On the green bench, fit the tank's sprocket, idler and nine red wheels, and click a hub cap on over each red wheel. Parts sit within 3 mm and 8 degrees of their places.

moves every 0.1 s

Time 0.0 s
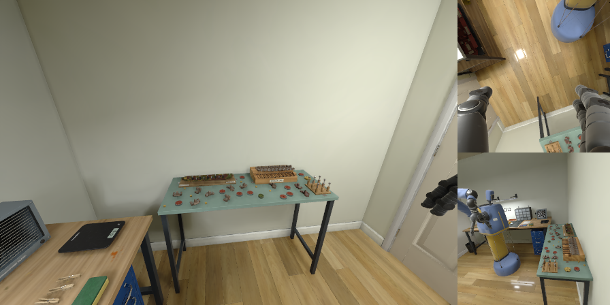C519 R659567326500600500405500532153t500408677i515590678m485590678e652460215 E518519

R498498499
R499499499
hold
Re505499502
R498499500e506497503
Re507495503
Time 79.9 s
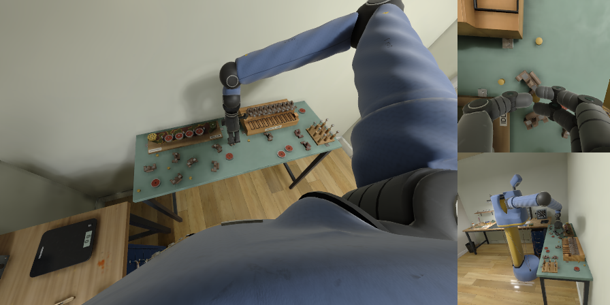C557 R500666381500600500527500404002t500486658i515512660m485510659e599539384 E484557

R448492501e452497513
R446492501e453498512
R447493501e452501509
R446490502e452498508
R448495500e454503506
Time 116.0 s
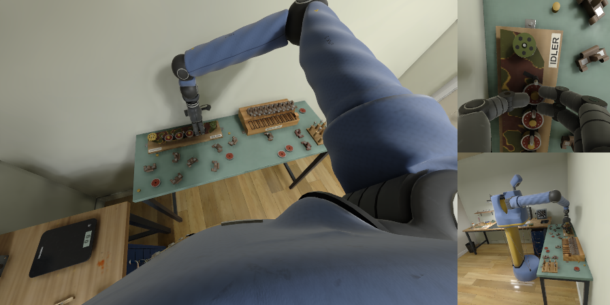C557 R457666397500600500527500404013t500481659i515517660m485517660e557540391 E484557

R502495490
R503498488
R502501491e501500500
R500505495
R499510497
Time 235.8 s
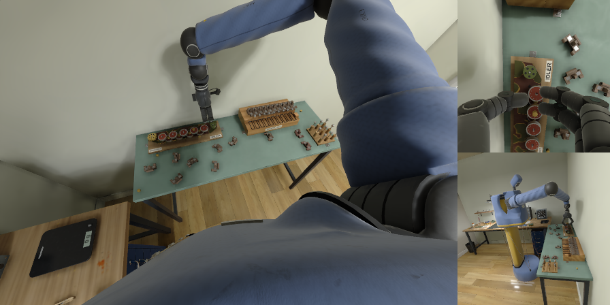C557 R472647403500600500528501404017t500480658i515519660m485519660e573522388 E484557

R553492516
R552492516e543496490
R553493516e543494488
R551493516
R552495516
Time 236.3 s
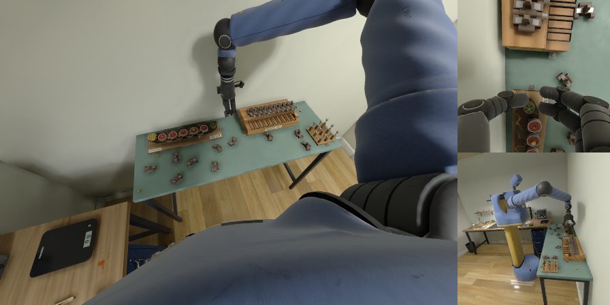C557 R498644412500600500528500404017t500480658i515519660m485519660e597520381 E484557

R553494517
R553496516e538500484
R553497516e535500484
R552497516e533502484
R552497517e531503484
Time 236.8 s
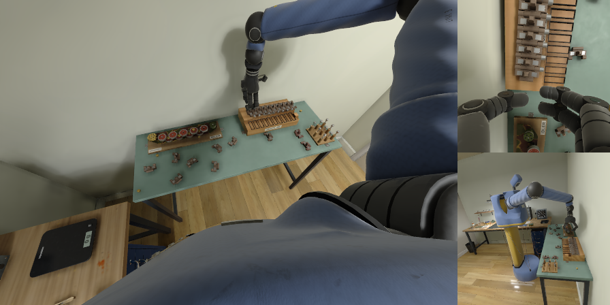C557 R530643422500600500528500404017t500480658i515519660m485519660e619520372 E484557

R552499516e529504484
R552500516
R552501516
R553501516
R553502516e521505486
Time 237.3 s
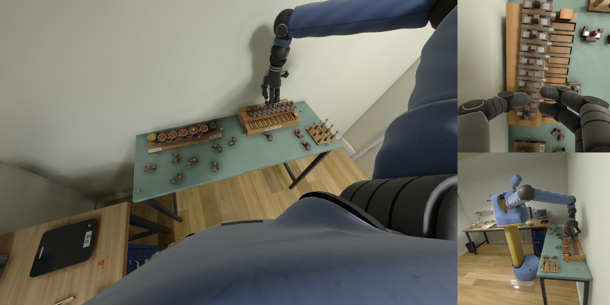C557 R558644432499600500528500404017t500480658i515519660m485519660e635523362 E484557

R552503516e517504488
R551505516e516507489
R552507516e515509490
R552509516e512509492
R551510515
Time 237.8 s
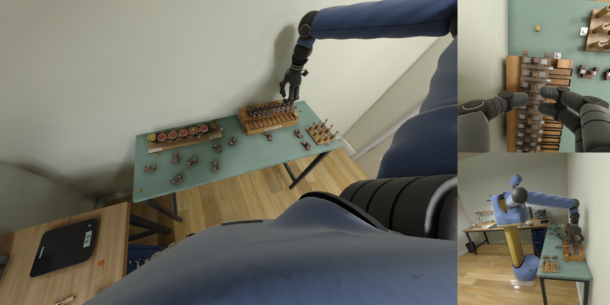C557 R586648441499600500528500404017t500480658i515519660m485519660e644525356 E484557

R551513515
R550515515
R548520515
R544524514e501523503
R538531511e498524505
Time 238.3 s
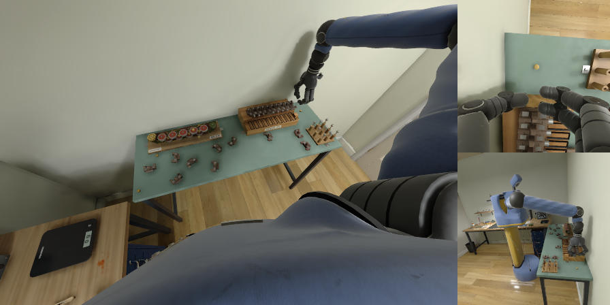C557 R613659450499600500528500404017t500480658i515519660m485519660e648533353 E484557

R531535509e494524508
R519531505501500499500e496525506
R509524502e497524505
R503516500e497518504
R500508499
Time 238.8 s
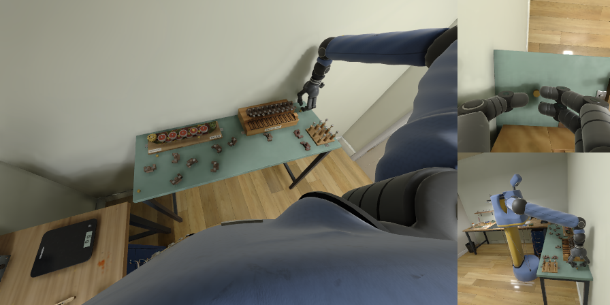C557 R623674453500600500527500404017t500480658i515519660m485519660e647543355 E484557

R498503498
hold
R499498499
hold
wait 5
R499501497
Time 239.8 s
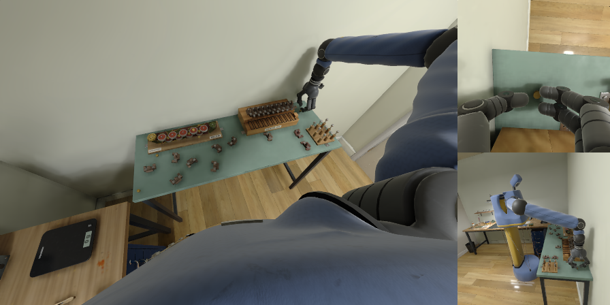C557 R623675453500600500528500404017t500480658i515519660m485519660e647544355 E484557

R498503496
R497504495
R497504496
R498505497
R499507498
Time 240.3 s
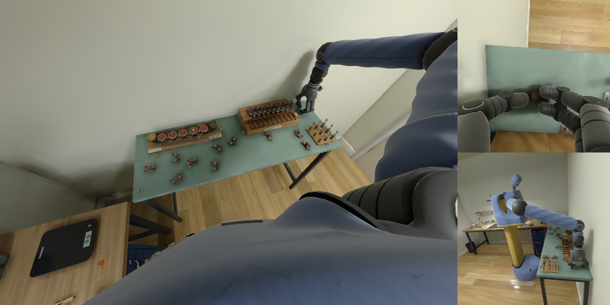C557 R622679451500600500527500404017t500480658i515519660m485519660e647545355 E484557

R499507499
R499505499t500506500i500495500m500495500
R500502499
R500500498t500506500i500495500m500495500
Rt500504500i500495500m500495500
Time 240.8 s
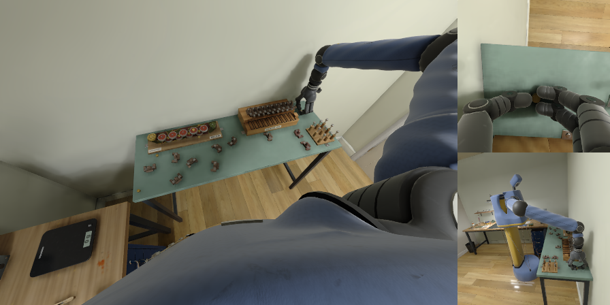C557 R622681451500600500528500404005t500486658i515514660m485514660e647547355 E484557

Ri500495500m500495500
Rt500503500i500495500m500495500
Rt500498500i500495500m500495500
Rt500500499i500499499m500500499
Rt500501499m500500499
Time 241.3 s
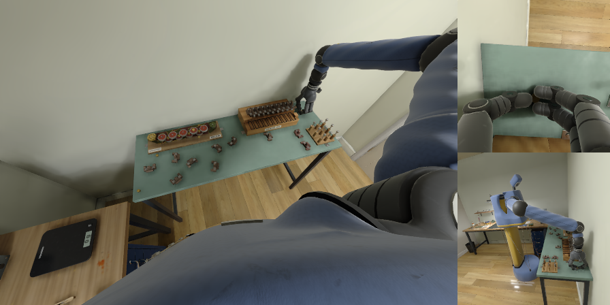C557 R622681452500600500528500404001t500486658i515510660m485509659e647547355 E484557

Rt500503499i500499499m500500499
R500499499m500499500
R500498499
hold
R500497498
R499496498
R499495499
R499495499
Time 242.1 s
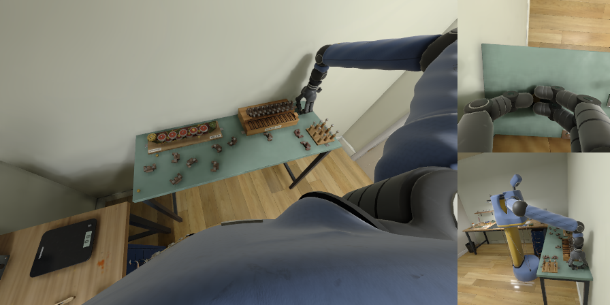C557 R622681451500600500527500404000t500487658i515510660m485510660e647546355 E484557

hold
hold
hold
R499495499
R499491499
R499485497
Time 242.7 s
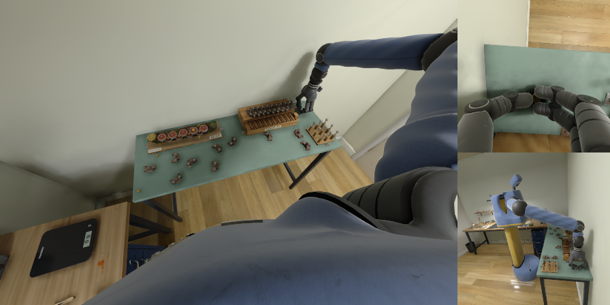C557 R622679451500600500527500404000t500487658i515510660m485510660e647546355 E484557

R499481494
R498473487
R497468478
R495470466
R492476458e524493474
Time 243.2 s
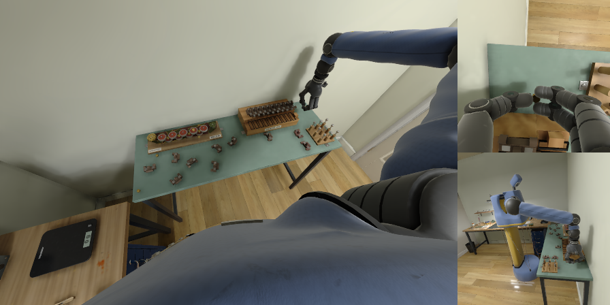C557 R621666443500600501527501404000t500487658i515510660m485510660e656541346 E484557

R487483453e522495474
R481490451
R474496452
R467497457
R461501462
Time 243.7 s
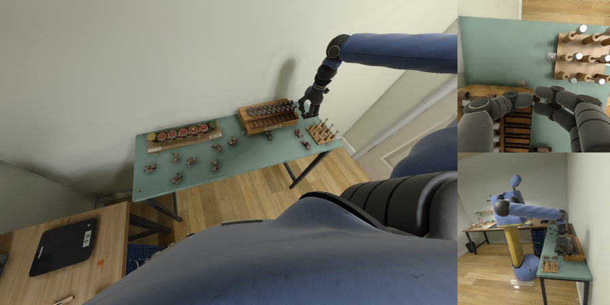C557 R611660421501600502527501404000t500487658i515510660m485510660e667540333 E484557

R457503466e495500506
R452503471
R450503475
R449502479
R448501480e479497525
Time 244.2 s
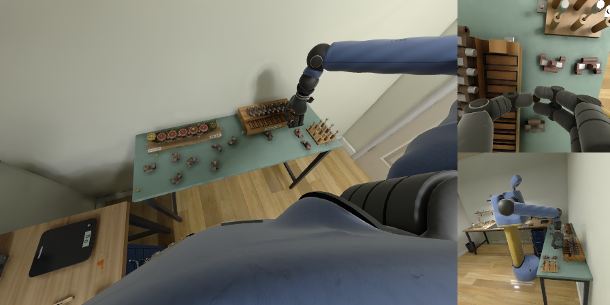C557 R585662404501600501527501404000t500487658i515510660m485510660e662539339 E484557

R447500483
R447500484
R447500484
R447499486e469498529
R447499487e465498530
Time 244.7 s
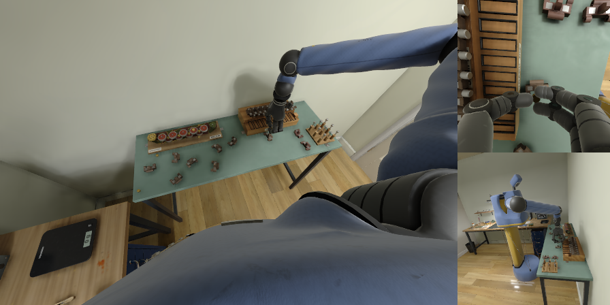C557 R556664396501600500527500404000t500487658i515510660m485510660e647538355 E484557

R446498487e465498529
R447498487e463499528
R445498488e461500528
R446499488e458502527
R446499488e458503525
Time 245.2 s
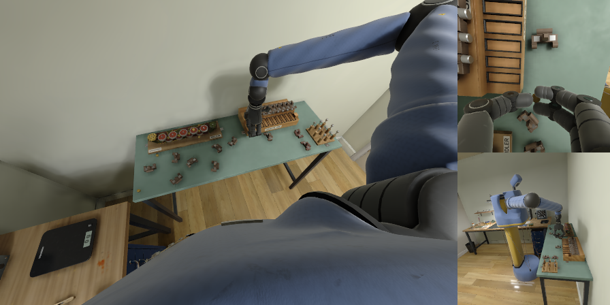C557 R528664390501600500527500404000t500487658i515510660m485510660e625537371 E484557

R446498488e454502524
R446498489e455503522
R446496490e453502520
R445497490e450503519
R445496492e451502516
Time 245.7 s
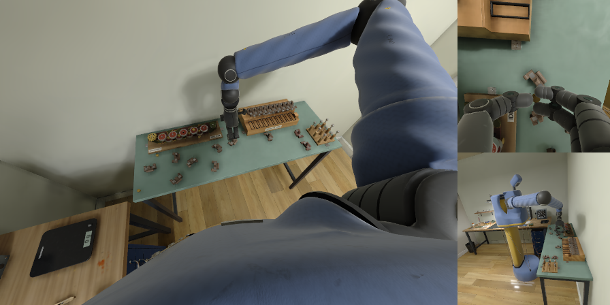C557 R499664385501600500527500404000t500487658i515510660m485510660e598538384 E484557

R446496494e451501513
R446495495e450502511
R445491498e452500510
R446494500e451499508
R445494503e444483504
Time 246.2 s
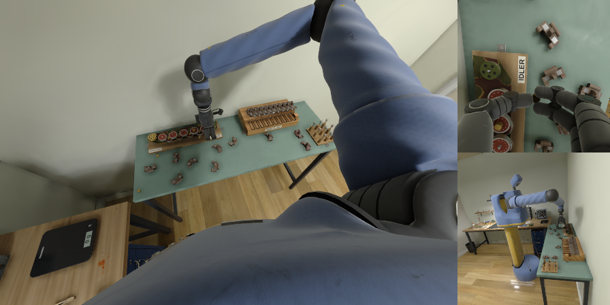C557 R470661383501600500527499404000t500487658i515510660m485510660e570537390 E484557

R445495505e444482501
R447493509
R450495511
R455499512
R465501510
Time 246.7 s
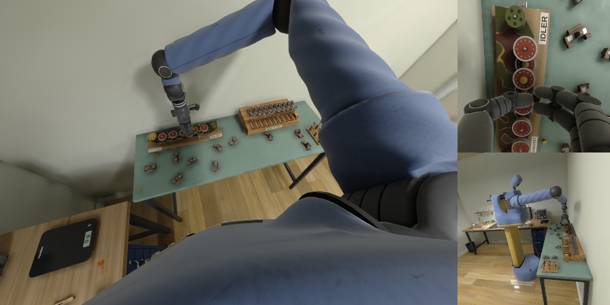C557 R445659388501600499528499404000t500487658i515510660m485510660e542532390 E484557

R475503508
R486504504
R493504501
R498502500
hold
